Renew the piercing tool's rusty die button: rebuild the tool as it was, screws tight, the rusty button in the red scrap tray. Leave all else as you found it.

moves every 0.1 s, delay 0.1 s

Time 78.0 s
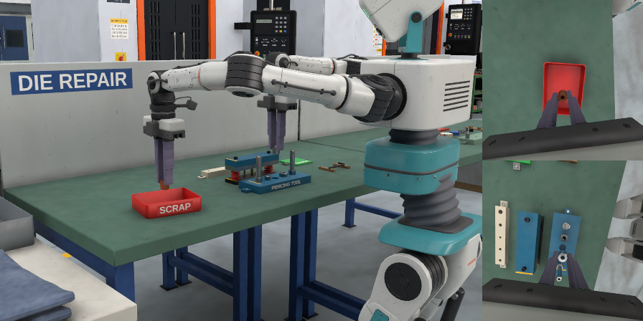C512 R528584681500600500566500425023e594524716 L449593614500600500566500425022e502518561

R500519500 L500499501
R500512500
hold
hold
hold
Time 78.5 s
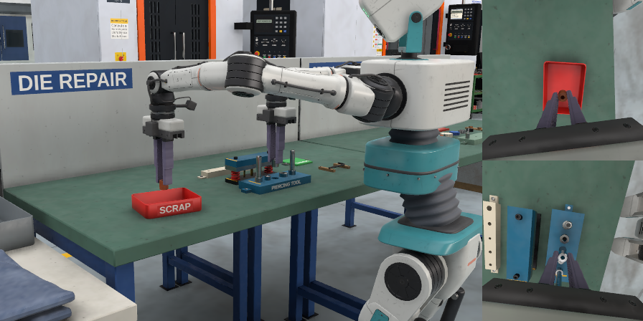C512 R528593680500600499566500425023e594528716 L449593614500600500566500425022e502518561

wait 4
L500499501
hold
hold
hold
R500506500 L501504500
R500512499 L501510500
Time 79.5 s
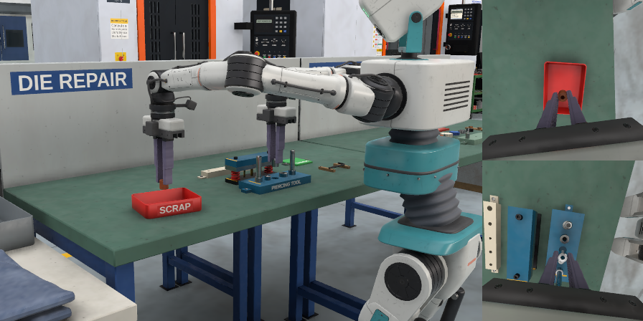C512 R528592680500600500566500425023e594528716 L449593614500600500566500425022e502518562

R501516499 L502517500
R501518499 L503522499
R500514500 L503521499
R500509500 L503518500
R500507500 L502513500
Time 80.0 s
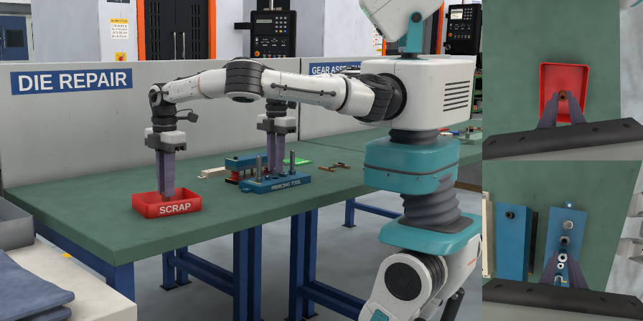C512 R528600680500600500566500425023e594532717 L450602614500600500566500425022e501521561

R500506500 L501508500
R500503500 L500506500
R500502500 L500506500
hold
L499504500500500500512
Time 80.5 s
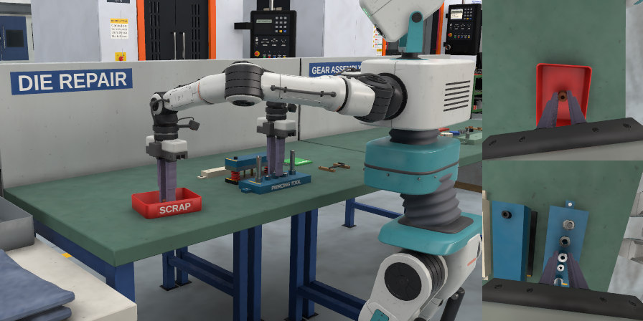C512 R528603680500600500566500425023e594533717 L451607614500600500566500425022e501523561

hold
hold
hold
hold
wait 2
L500500500
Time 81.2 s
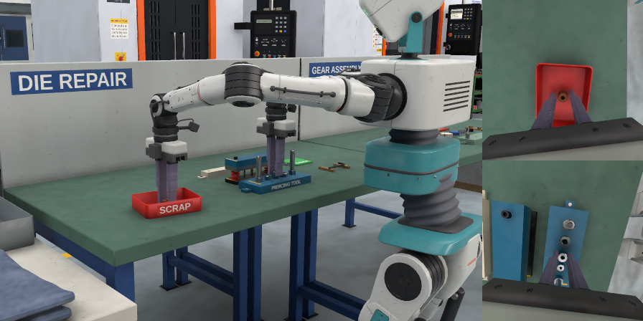C512 R528603680500600500566500425023e594533717 L450608614500600500566500425034e501523562

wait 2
R500504500 L500493500
R500506500 L500485500
R500509500 L500474500
R500511500 L500466501e502487499
R500512500 L501464505e502484502
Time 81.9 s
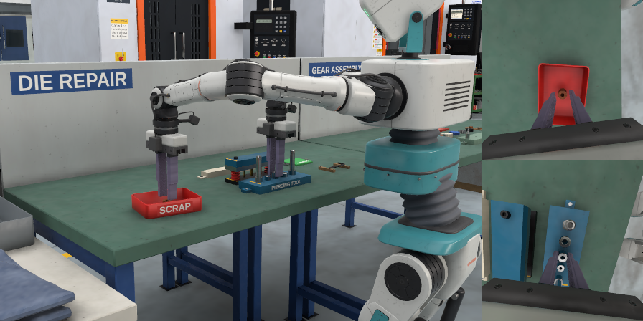C512 R528604680500600499566500425023e594534717 L451601614500600500566500425034e502521560

R500513500 L502467510500500500540
R500514500 L506476521500500499540
R500513500 L509485532500500499540
L512493542499500500540
L514498548499500500540
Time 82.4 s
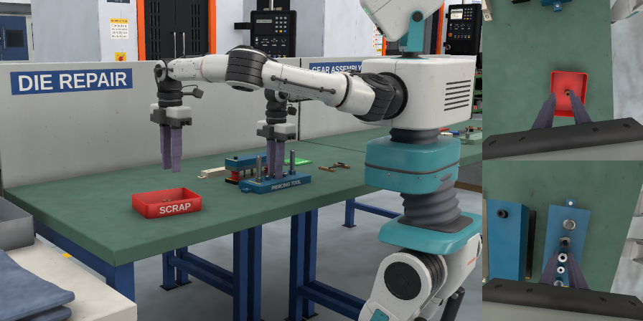C512 R528605680500600500566500425023e594535716 L454585623500600501566501425034e501514565

R500509500 L515499550500500500527e498493536
R500506500 L514500549e500494537
R500503500 L513499546e501497536
R500500500 L512499541e502499533
R500499499500500500500 L509499529e502499524
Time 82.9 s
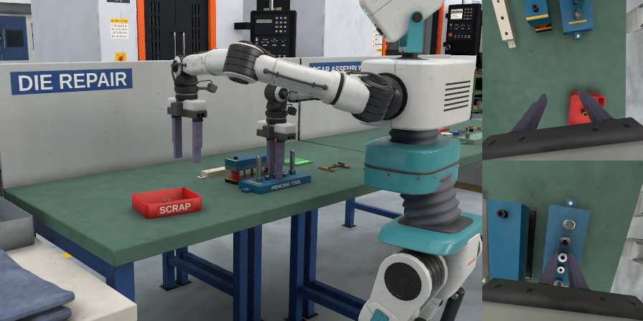C512 R528605680500600500566500425023e594535716 L462584649500600499566500425080e501512586

R500498499 L506500518
L502500508
hold
hold
hold
hold
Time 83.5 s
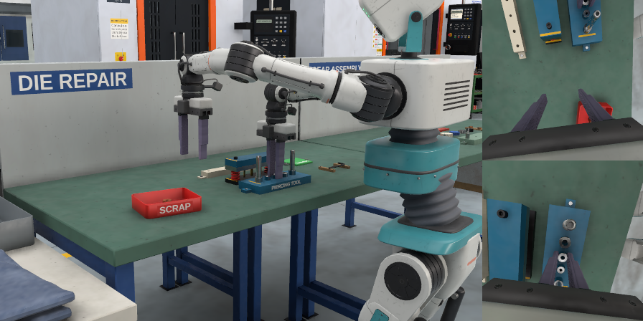C512 R528605680500600500566500425023e594534716 L465584659500600500566500425080e502512593

R500501500500500500519
R500503500
hold
L500500500
hold
hold
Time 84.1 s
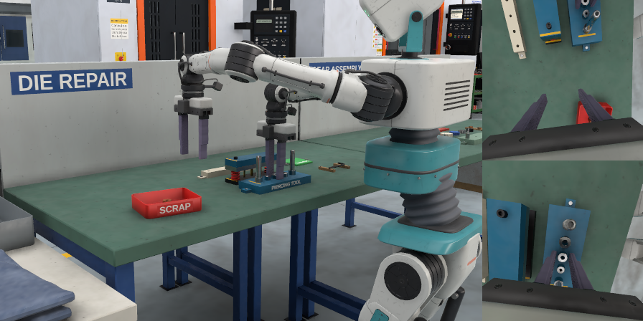C512 R527605680500600500566500425042e594535716 L465584659500600500566500425080e502512593

hold
R501501499
R501496499
R501488500
R500474501
R501463501
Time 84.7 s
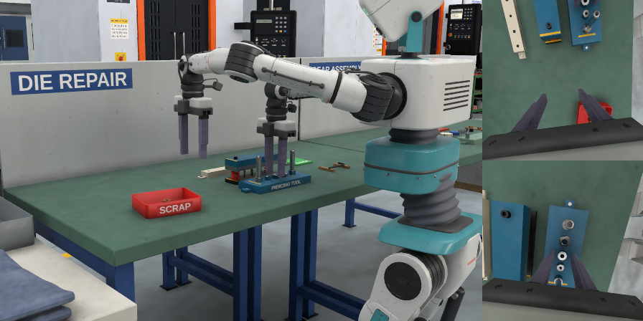C512 R528601680500600500566500425042e594533717 L465584659500600500566500425080e502512593

R503460503
R506462506 L501500501
R515469514 L505501505
R524477522500498499500 L511501511
R527486525500487499500 L521501520
